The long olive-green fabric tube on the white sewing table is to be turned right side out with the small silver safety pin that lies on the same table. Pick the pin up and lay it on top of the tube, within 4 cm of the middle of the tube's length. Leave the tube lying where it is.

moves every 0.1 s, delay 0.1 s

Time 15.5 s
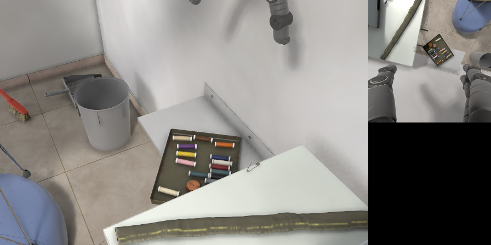C543 R519573397499600500437500578152t500408677i515590678m485590678e438461323

R498498500
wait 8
R499500500t500501500i500499500m500499500
R501504497t500509500i500491500m500491500
R503508493500501500500t500512500i500488500m500488500
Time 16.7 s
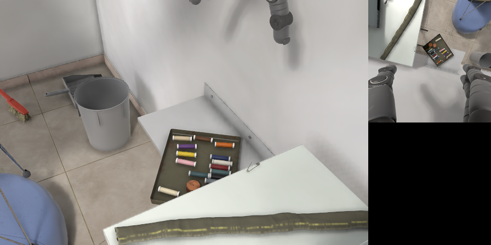C543 R519573397499600500437500578152t500408677i515590678m485590678e438461323

R505513489t500511499i500489499m500489499
R506517488500502499500t500508499i500490499m500490499
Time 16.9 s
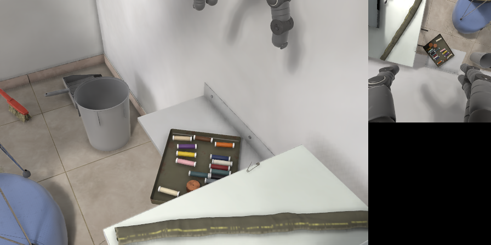C543 R519575395499600500438500578142t500417677i515581679m485581679e439462322

R506520488500503499500t500506500i500489500m500489500
R506520488500503500500t500506500i500488500m500488500
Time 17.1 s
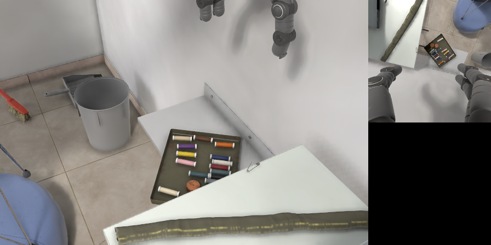C543 R521579392499600500439500579130t500423676i515575678m485575678e440465320

R506520489500503500500t500506500i500488500m500488500
R505521489500503499500t500507500i500488500m500488500
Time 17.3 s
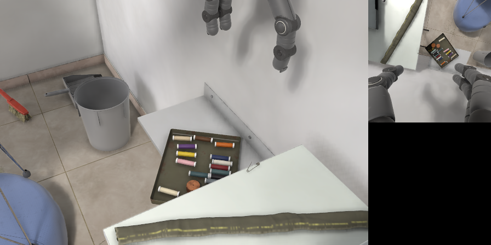C543 R523585389499600500441500581116t500427677i515566678m485566678e443469317

R504521490500503499500t500508500i500488500m500488500
R505521490500503499500t500509500i500488500m500488500
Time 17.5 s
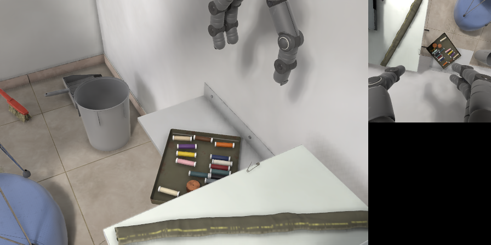C543 R524590387500600500443500582104t500431677i515558678m485558678e445472315

R505522491500503500500t500509500i500488497m500488497
R504522491500503500500t500509500i500488491m500488491
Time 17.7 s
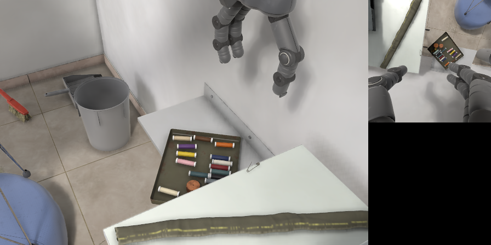C543 R525594385500600500445500583095t500436677i515553678m485553678e446473315

R504522491500503499500t500510500i500487485m500487485
R504521491500503499500t500510500i500488486m500488486
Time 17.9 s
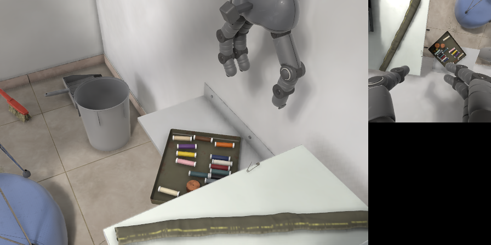C543 R527599383499600500446499584080t500441677i515544674m485544674e448476313

R503522492500504500500t500511495i500489491m500489491
R503522493500504500500t500512489i500490496m500490496e510513497
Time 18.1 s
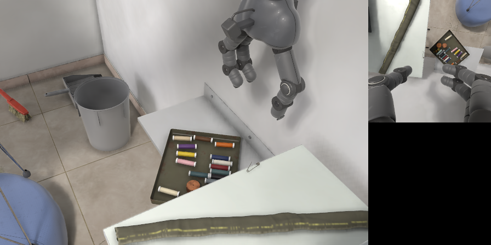C543 R528604381500600500448500586065t500448677i515535664m485535664e450480312

R503523494500503499500t500512485i500494499m500494499
R502523494499503499500t500512487i500495500m500495500
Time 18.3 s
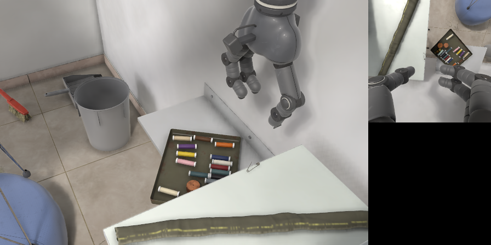C543 R529610379499600500451499587051t500456672i515529660m485529660e452482311

R502523494t500509492i500495500m500495500
R502522495500502499500t500507497i500495500m500495500
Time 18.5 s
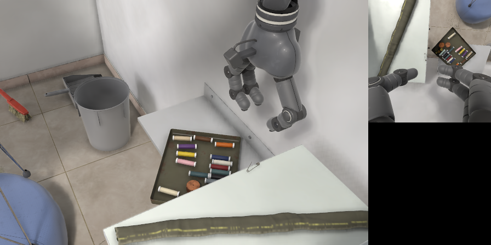C543 R530615378500600500453500588039t500464662i515526660m485526660e454485310

R501519496t500505500
R500514497t500505500
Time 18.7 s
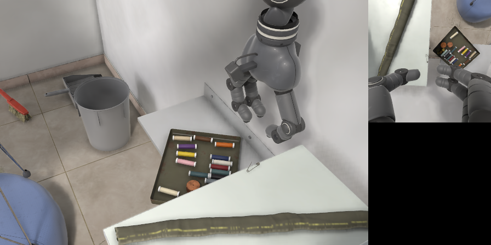C543 R530620377500600500454500589031t500469658i515523660m485523660e455488309

R500506499t500502500
R499501500500501500500t500504499i500498499m500498499
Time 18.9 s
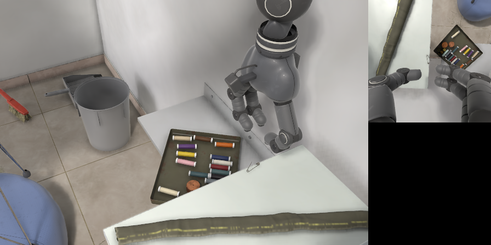C543 R531624376500600500455500589027t500472659i515521660m485521660e457490309

Rt500503500i500499500m500499500
R498498500500500500500t500503499i500498499m500498499
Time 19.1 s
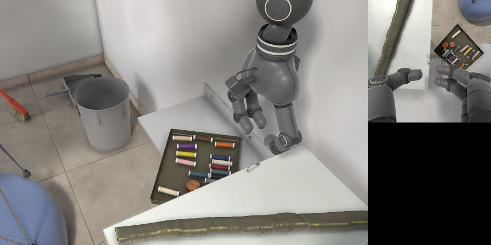C543 R531625376500600500455500589025t500473658i515521660m485521660e457491309

R498499500t500503500i500501500m500501500
R497505500
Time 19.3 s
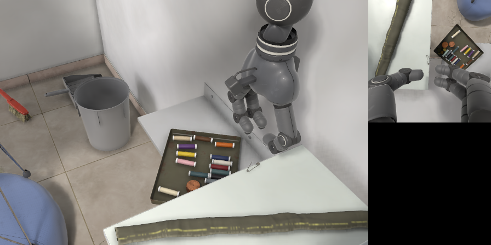C543 R531625376500600500455500589022t500476658i515520660m485520660e457491308

R496512499501500500500
R496523498
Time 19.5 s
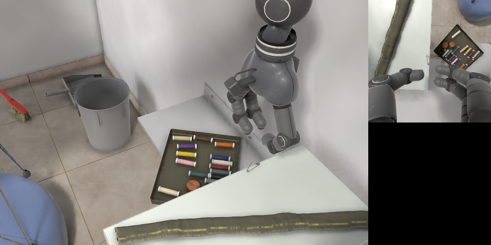C543 R530626376500600500455500589021t500477658i515521660m485521660e457491308

R497531498502500501500
R497532499
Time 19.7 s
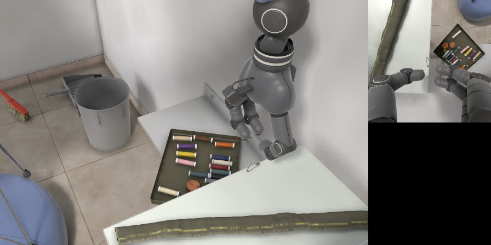C543 R530630376500600501455499589021t500478658i515521660m485521660e458494307

R498526500502500500500
R498517500e507514498
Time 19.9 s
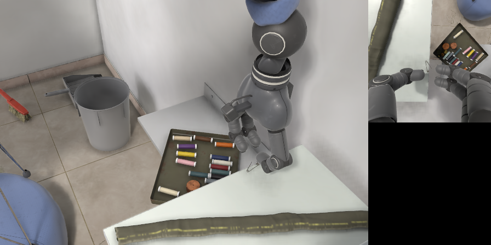C543 R529638375498600502455497589021t500478658i515521660m485521660e461499306

R499510500
R499506500
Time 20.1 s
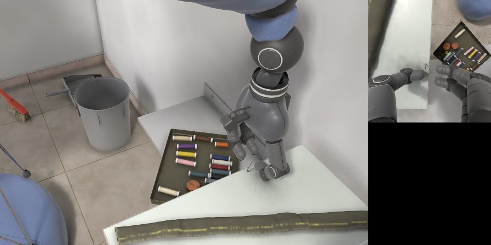C543 R529643375498600503455496589021t500478658i515521660m485521660e462502305

R499504500500500500500
Rt500499502
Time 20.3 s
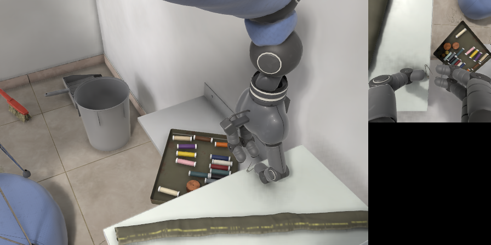C543 R529644375499600503455497589020t500478657i515521660m485521660e462503305

hold
Rt500498503
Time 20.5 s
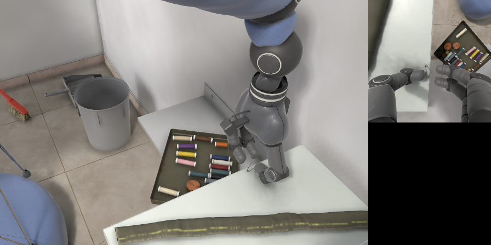C543 R529644375499600503455497589020t500479657i515521660m485521660e463503305

hold
R498502500t500497504
R499500499
R499499497502500501500
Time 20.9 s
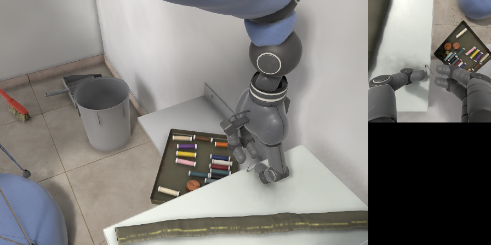C543 R529644375499600503455497589020t500479657i515521660m485521660e463503305

R500499495t500496504
R501499493
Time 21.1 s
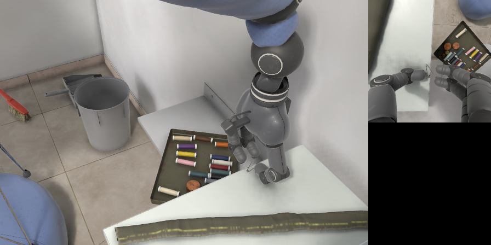C543 R530644375498600504455496589019t500479658i515521660m485521660e462503305

R501500493t500495504
R501500494
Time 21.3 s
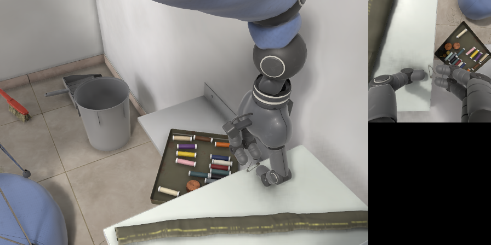C543 R530644373498600504455495589020t500479658i515521660m485521660e462503304

R501500495
R501501495500500500500t500495503
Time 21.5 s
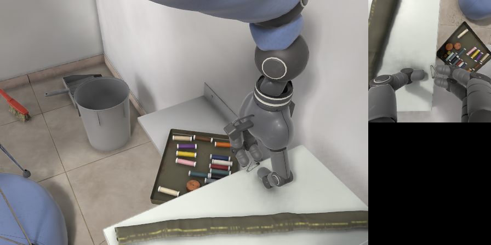C543 R531644372498600504455495589020t500479659i515521660m485521660e461503303

R500501496499500500500
R500501497497500499500
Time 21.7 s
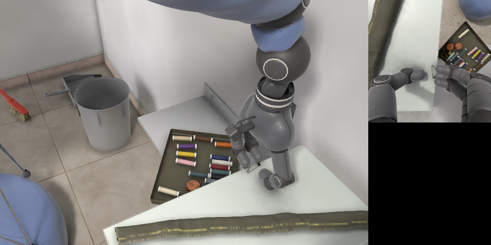C543 R531644371498600504455496589020t500479659i515521660m485521660e461503303

R500502498497500499500t500495503
R499502498498500499500t500495503
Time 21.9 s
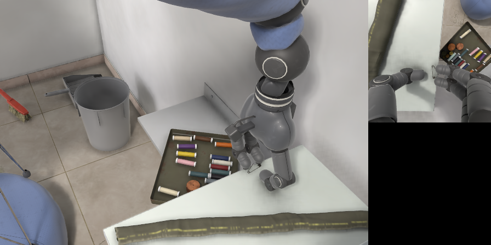C543 R531644371499600501455499589021t500478659i515521660m485521660e462502304

R499501499499500499500
R499501499
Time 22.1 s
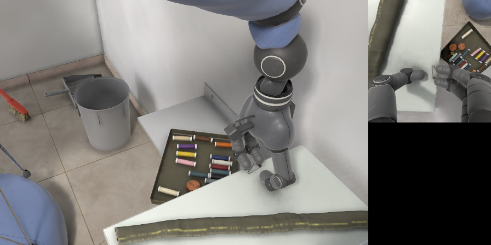C543 R531644371500600500455500589021t500478658i515521660m485521660e462502305

Ri500500501
hold
Rt500501502i500497501m500496501
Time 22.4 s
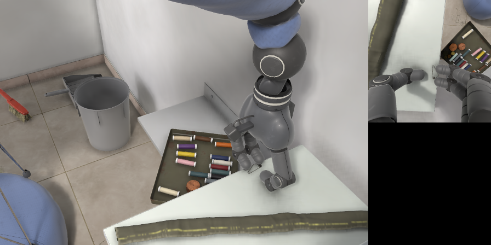C543 R531644370500600500455501589021t500478659i515521660m485521660e462502305

Rt500504501i500495501
R499500500t500504500i500495500m500495500
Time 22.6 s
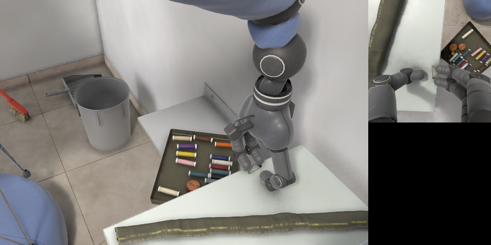C543 R531644370500600500455501589019t500478659i515520660m485519660e462501305

Rt500504500i500495500m500495500
Rt500503500i500495500m500495500
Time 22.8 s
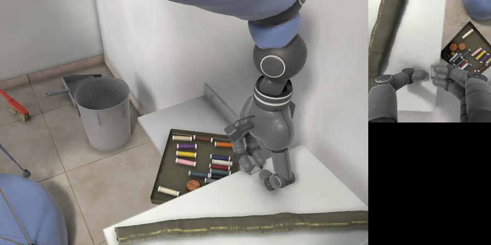C543 R531644370500600500455500589013t500481659i515516660m485517660e462501305

Rt500503500m500495500
Rt500503500i500496500m500495500
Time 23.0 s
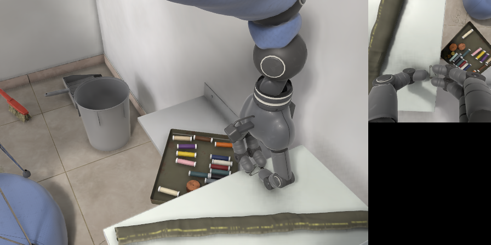C543 R531644370500600500455500589008t500483658i515513660m485514660e462502305

Rt500504500i500496500m500495500
Ri500496501m500496501
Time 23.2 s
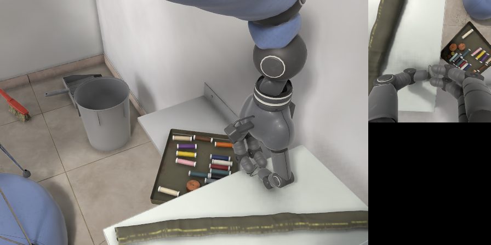C543 R531644370500600500455500589003t500485658i515511659m485511660e462502305

Rt500504501i500496501m500497501
Rt500504501
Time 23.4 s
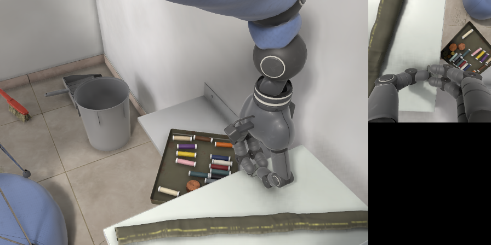C543 R531644370500600500455500589000t500487658i515509660m485508660e462502305

Rt500504500m500499500
Rt500500499i500499499m500499499
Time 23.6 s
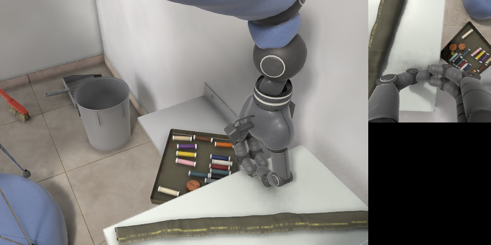C543 R531644370500600500455500589000t500489659i515508660m485508660e462502305

Rt500501498i500498498m500497498
hold
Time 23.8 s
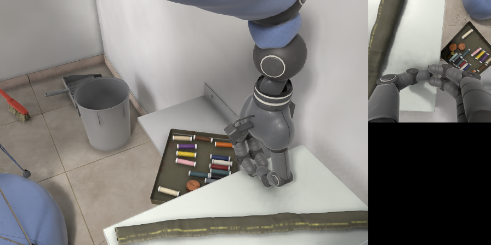C543 R531644370500600500455500589000t500489658i515508660m485508660e462502305

hold
R499496499
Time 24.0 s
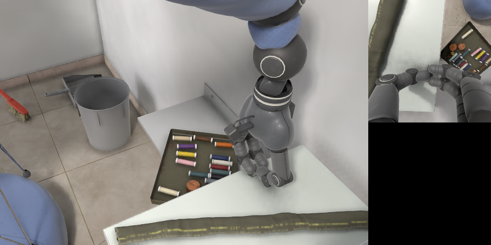C543 R531644371500600500455500589000t500488658i515507659m485507660e462502305

R499493499
R499490500
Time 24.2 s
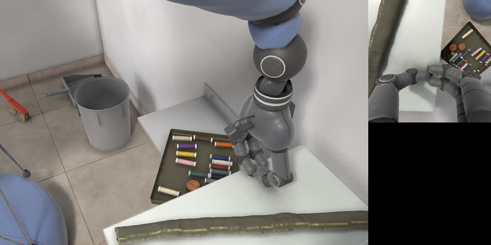C543 R531643370500600500455500589000t500488658i515507659m485507660e462501305

R499488501
R499486501
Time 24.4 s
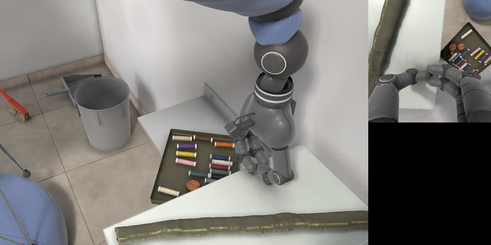C543 R531642370500600500455500589000t500488658i515507659m485507660e461501305

R499486500
R499489500
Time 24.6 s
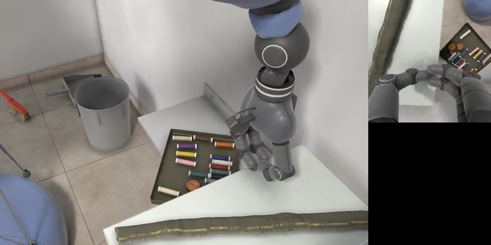C543 R531639370500600500455500589000t500488658i515507659m485507660e460499305

R498492500
R498495500
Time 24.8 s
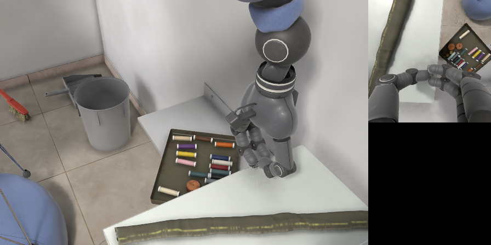C543 R531637370500600500455500589000t500488658i515507659m485507660e459498305

R499497500
hold
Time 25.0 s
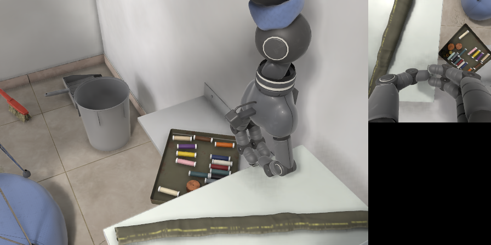C543 R531636370500600500455500589000t500488658i515507659m485507660e459497305

hold
hold
hold
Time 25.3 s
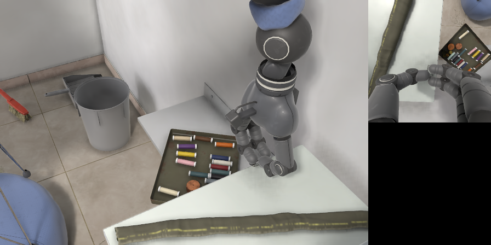C543 R531636370500600500455500589000t500488658i515507659m485507660e459497305

R498497500
hold
R498497500
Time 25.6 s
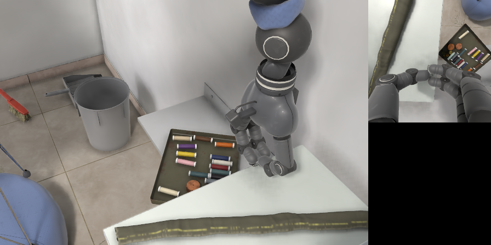C543 R531636370500600500455500589000t500488658i515507659m485507660e459497305

hold
hold
hold
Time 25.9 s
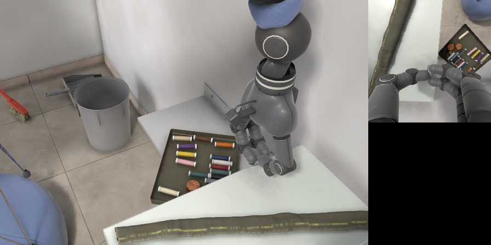C543 R531636370500600500455500589000t500488658i515507659m485507660e459497305

R497497495500501500500
R495496487500503500500
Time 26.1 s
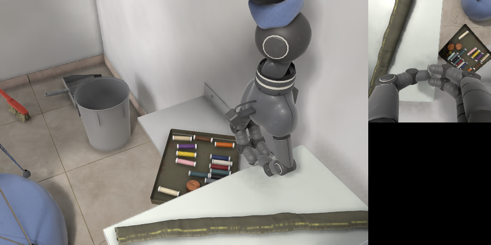C543 R531636370500600500455500589000t500488658i515507659m485507660e459497305

R493494475500505500500e486497489
R491494465500506500500e480494486
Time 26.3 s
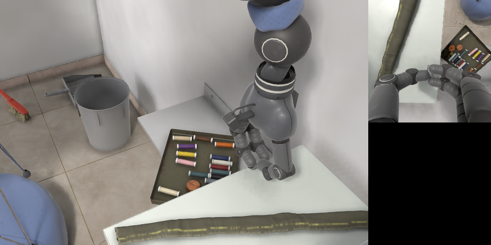C543 R530635366500600500458500591000t500488658i515507659m485507660e457497303

R489496458500506500500e477494484
R489499457500506500500
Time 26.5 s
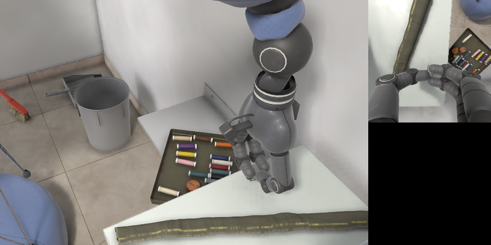C543 R528634358500600500462500592000t500488658i515507659m485507660e452495300

R490506460500506500500
R491511466499506500500
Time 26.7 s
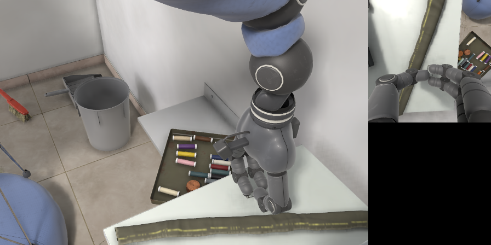C543 R526635349500600501466499594000t500488658i515507659m485507660e446493297

R494513478499505500500
R496512490499504500500
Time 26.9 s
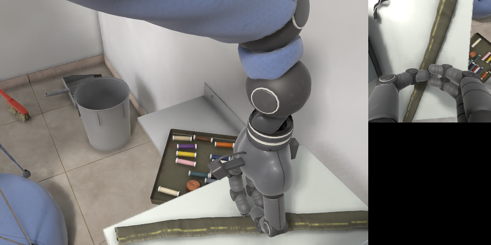C543 R524639341500600501471499596000t500488658i515507659m485507660e442494294

R498509497
R499505499
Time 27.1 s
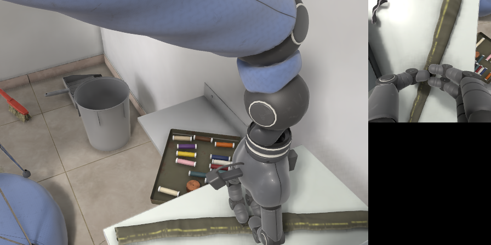C543 R524641340500600500473500596000t500488658i515507659m485507660e443495293

R499501500
hold
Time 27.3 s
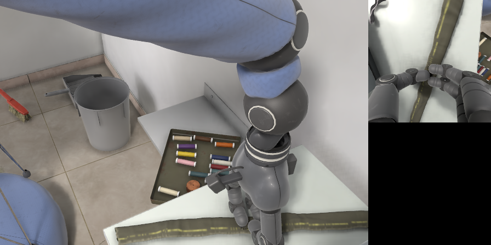C543 R524642340500600500473500596000t500488658i515507659m485507660e443495293

hold
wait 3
R500498501
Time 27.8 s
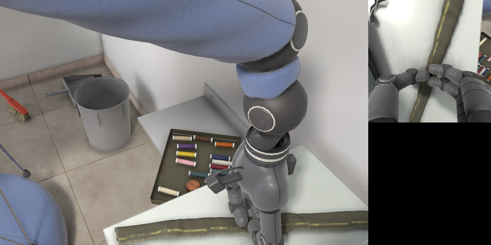C543 R524642340500600500473500596000t500488658i515507659m485507660e443496293

hold
R499498501500501500500
